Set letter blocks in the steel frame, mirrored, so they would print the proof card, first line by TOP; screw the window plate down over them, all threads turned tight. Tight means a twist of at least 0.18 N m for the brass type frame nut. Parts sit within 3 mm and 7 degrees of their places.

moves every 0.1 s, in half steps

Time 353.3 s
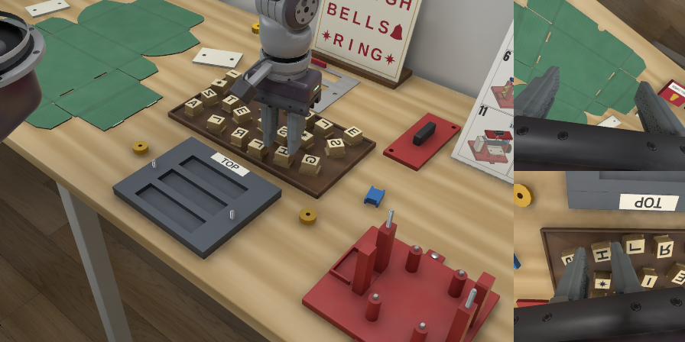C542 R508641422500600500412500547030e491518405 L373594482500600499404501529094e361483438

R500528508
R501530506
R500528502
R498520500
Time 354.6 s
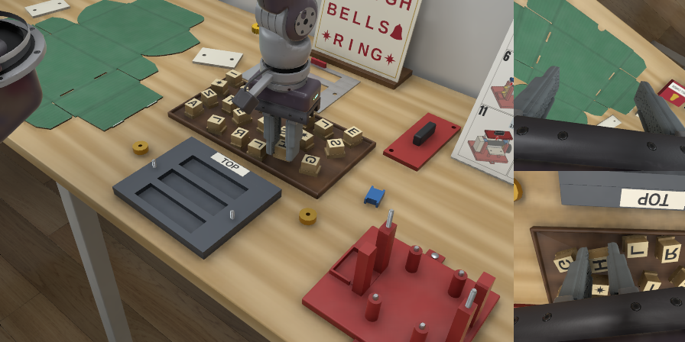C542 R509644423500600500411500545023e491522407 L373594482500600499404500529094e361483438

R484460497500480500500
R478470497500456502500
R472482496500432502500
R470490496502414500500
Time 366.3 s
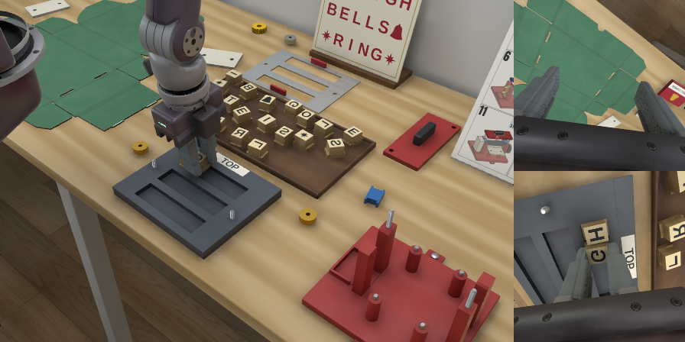C542 R477646417507599508565489575023e476520415 L373594482500600499404501529094e361484438

R500502500488500510500
R500506502488500510500
R500506502492500508500
R500504502
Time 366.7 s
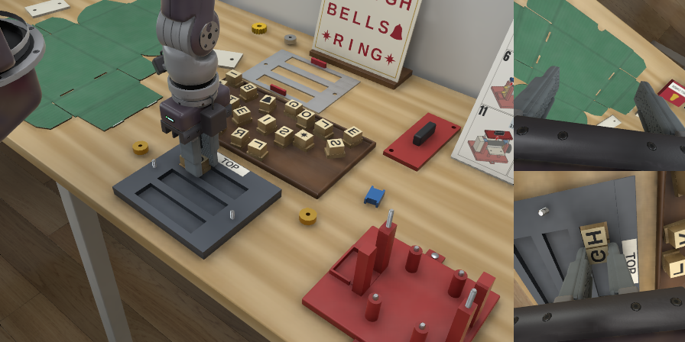C542 R477647417500600500566500575023e477521415 L373594482500600499404501529094e361484438

R498502500
hold
hold
hold
R498500500500500500510
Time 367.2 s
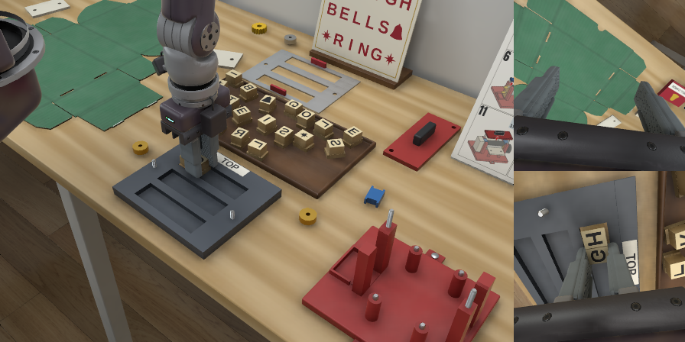C542 R477648417500600501566499575023e477521416 L373594482500600499404501529094e361484438

R498500500500500500507
hold
hold
R498488498
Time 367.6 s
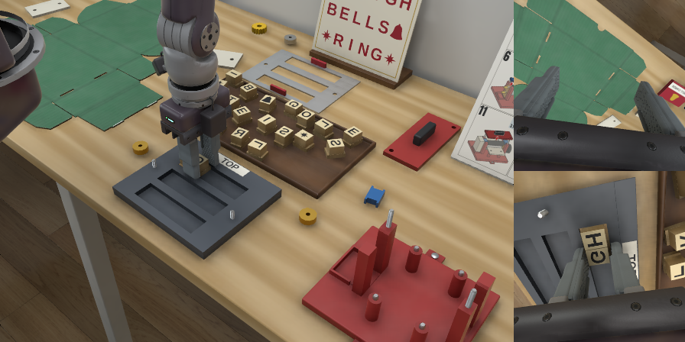C542 R477648417500600501566500575030e477521416 L373594482500600499404501529094e361484438

R498474498
R507466506
R517468516500502500500
R537474537498506500500
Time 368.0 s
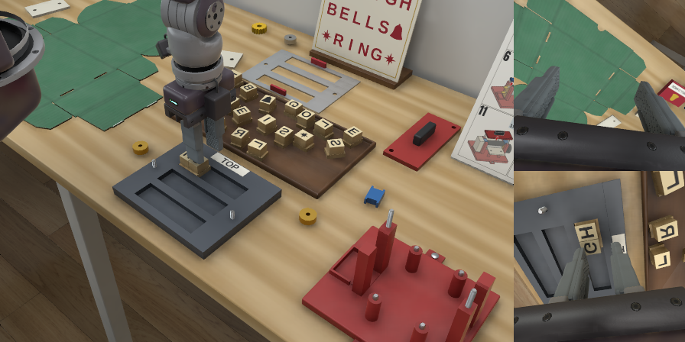C542 R480641420500600501567500575030e476515414 L373594482500600499404501529094e361484438

R560482560498508500500
R575490576500510500500
R584496582500510500500
R576498574500510500500
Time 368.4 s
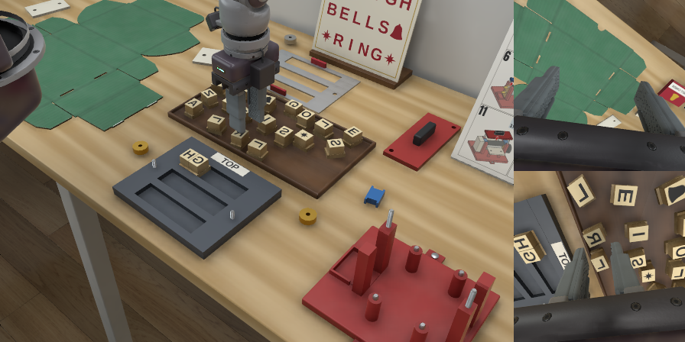C542 R497639437500600500572501569030e480517416 L373594482500600499404501529094e361484438

R559498558
R537502539502504498500
R517512518
R505514503
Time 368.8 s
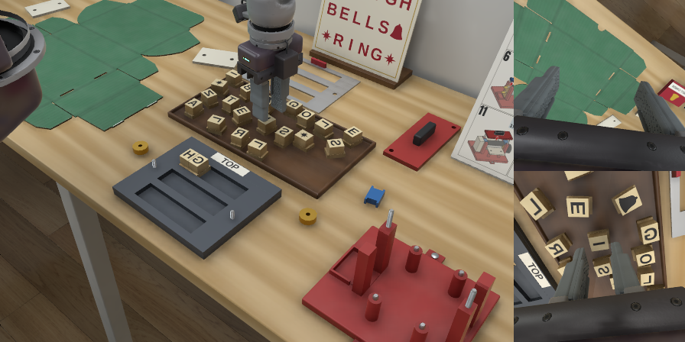C542 R504641444500600500574500567030e483523417 L373594482500600499404501529094e361483438

hold
R498500500
R498498500500500500500
hold
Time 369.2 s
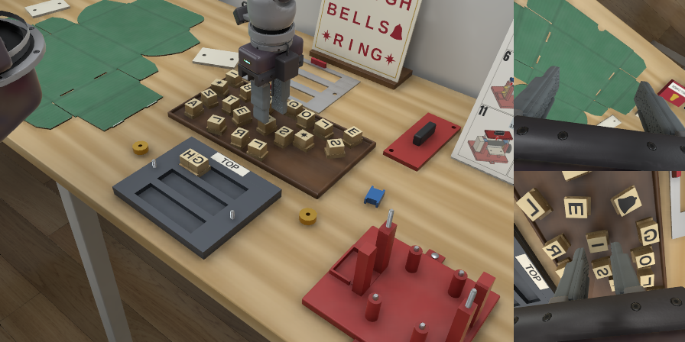C542 R504642445500600500574500567030e483524417 L373594482500600499404501529094e361484438

R498498498
R497506497
R496518499
R496526499
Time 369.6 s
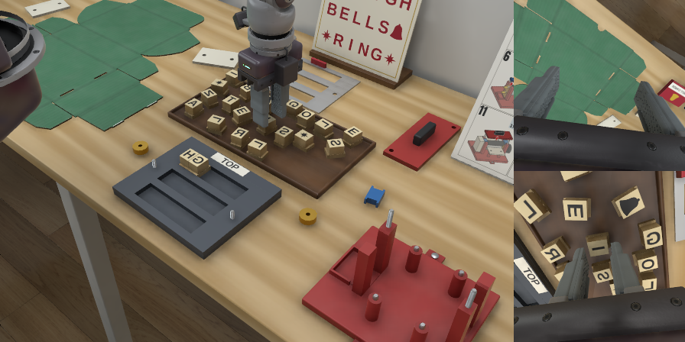C542 R504645445500600500574500567030e483526418 L373594482500600499404501529094e361484438

R496526499
R498518500
R498508498
R500500498500500498470
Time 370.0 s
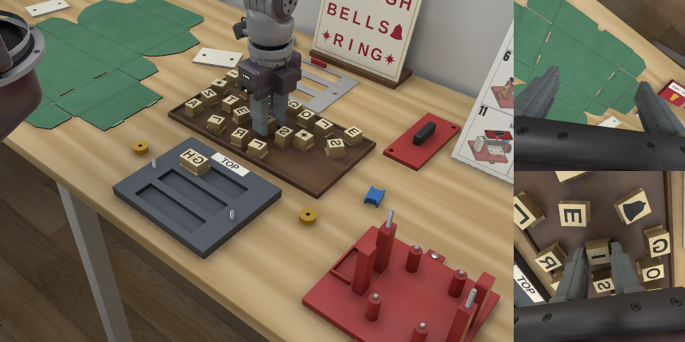C542 R503648445500600500574500567026e484530418 L373594482500600499404501529094e361484438

R498498498
hold
hold
R500490500
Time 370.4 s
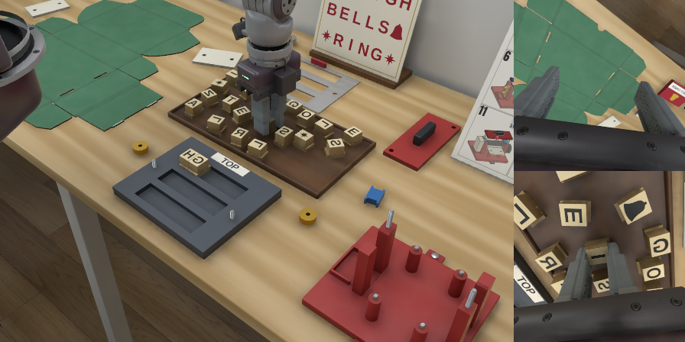C542 R503648445500600500574500567023e483530418 L373594482500600499404501529094e361484438

R500476500
R497464495
R490458488500500502500
R480460471500498502500
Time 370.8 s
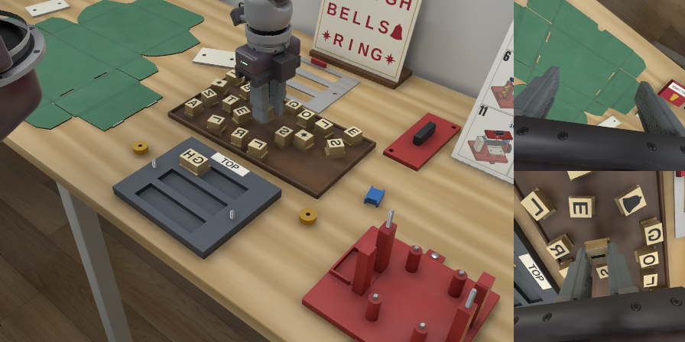C542 R502641443500600500574500568023e483523417 L373594482500600499404501529094e361484438

R464470449500494500500
R448480427500492500500
R436488410500490500500
R435494406503490497500
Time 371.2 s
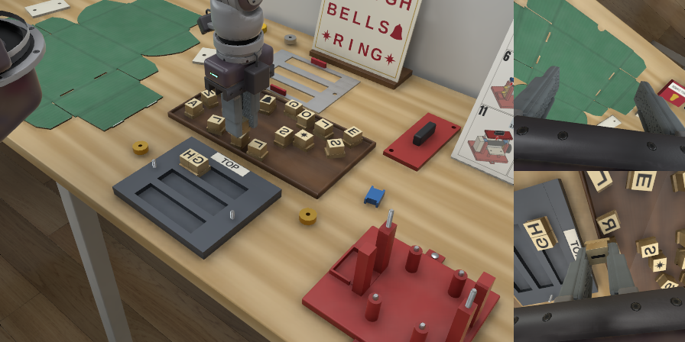C542 R491637426501600502569498572023e480513413 L373594482500600499404501529094e361484438

R441500415510490492500
R453504434513494488500
R467508454508496492500
R481514473503498495500
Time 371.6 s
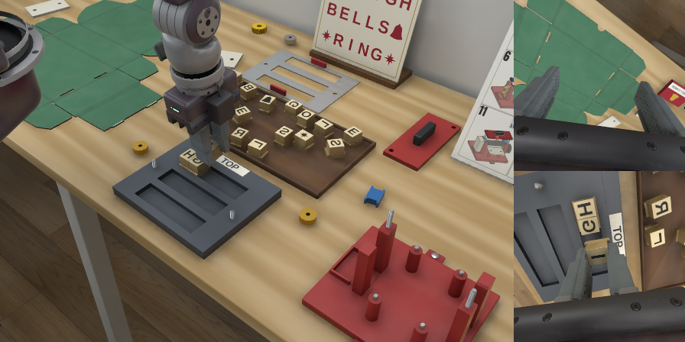C542 R482639414507599509565488575023e479512409 L373594482500600499404501529094e361484438

R492522488502500498500
R498520498
R500510498
hold
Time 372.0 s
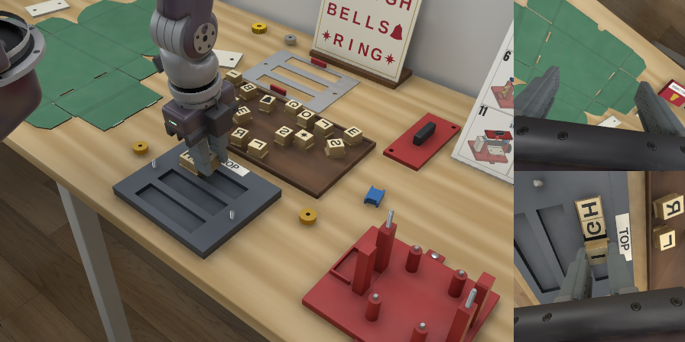C542 R482642413508599510565488575023e480516409 L373594482500600499404501529094e361484438

hold
hold
R496506501500500498500
R495514505
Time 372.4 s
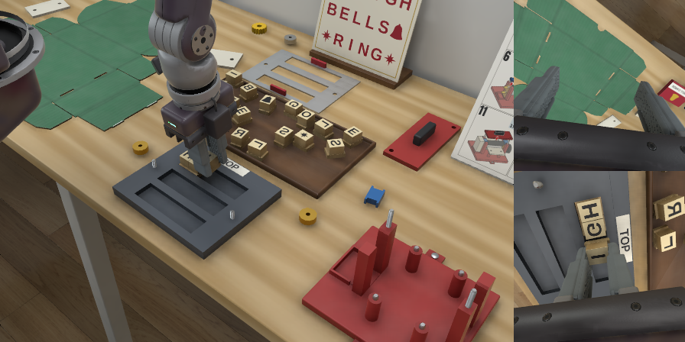C542 R482644413509599510565487575023e479517410 L373594482500600499404501529094e361484438

R495516503498500498500
R496510499
R497504497
R497502497500500502500
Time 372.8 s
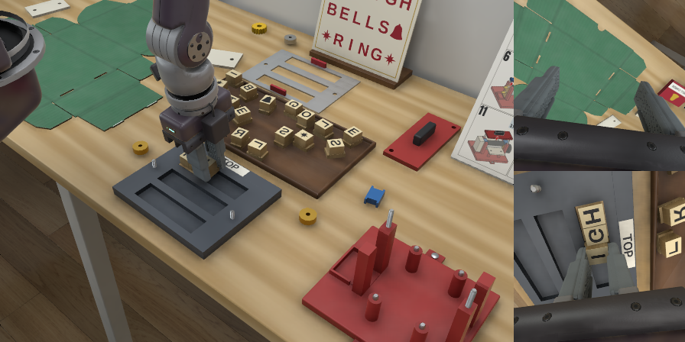C542 R481646414509599509565487575023e479520411 L373594482500600499404501529094e361484438

R498502498492500507500
R500504500487500512500
R500506502490500510500
R498506500492500507500
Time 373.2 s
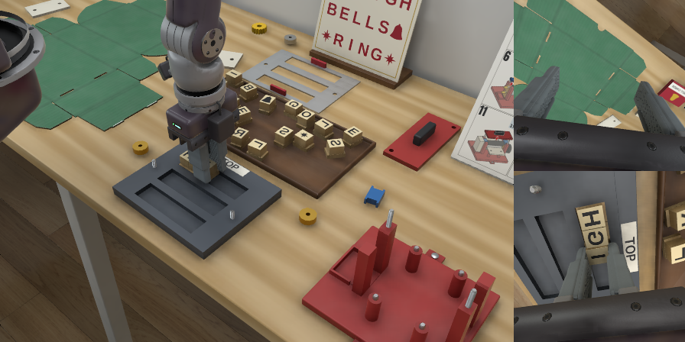C542 R481647414502600501566497575023e480520412 L373594482500600499404501529094e361484438

R498504502
R498502502500500502500
hold
hold
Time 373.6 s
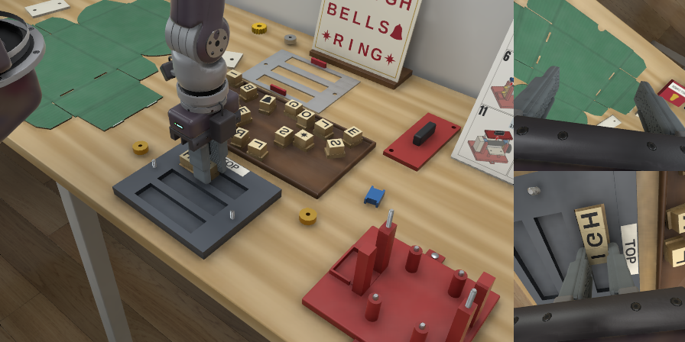C542 R481648414501600500566499575023e480521412 L373594482500600499404501529094e361484438

hold
R498498500500500500510
R498498500500500500507
hold
hold
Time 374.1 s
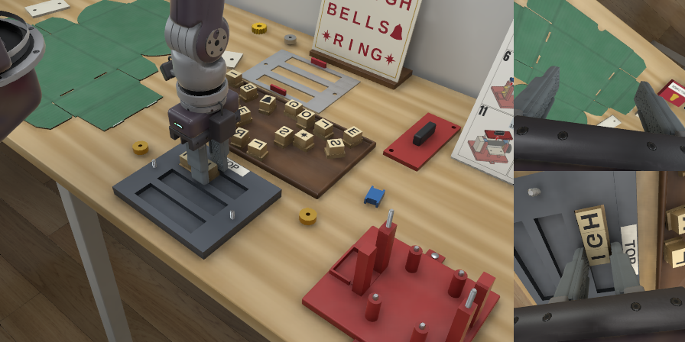C542 R481648414501600500566499575030e480521413 L373594482500600499404501529094e361484438

R498490498
R498478498
R506470501
R517468508
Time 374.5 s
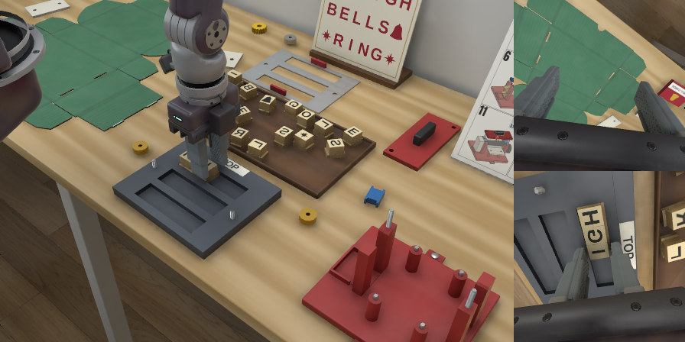C542 R481644414501600500566499575030e479517412 L373594482500600499404501529094e361484438

R537474516500502502500
R566482527500506502500
R590488538500508502500
R605492544500510500500
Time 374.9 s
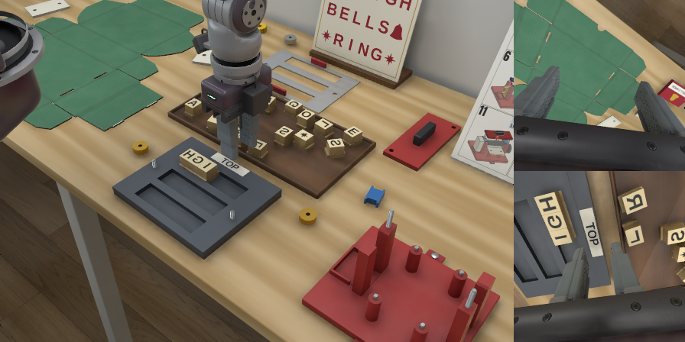C542 R495640421500600500568500573030e485515409 L373594482500600499404501529094e361484438

R612494547500512500500
R614496550500512498500
R612498547500512498500
R607498544500510498500
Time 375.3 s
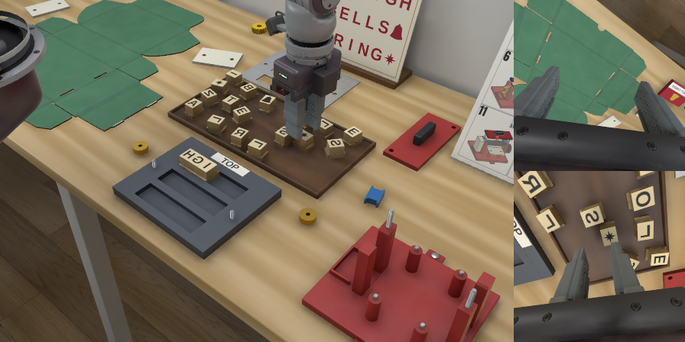C542 R520639431499600500575501567030e493522407 L373594482500600499404501529094e361484438

R592498539500508498500
R569498530
R543504520
R518514510
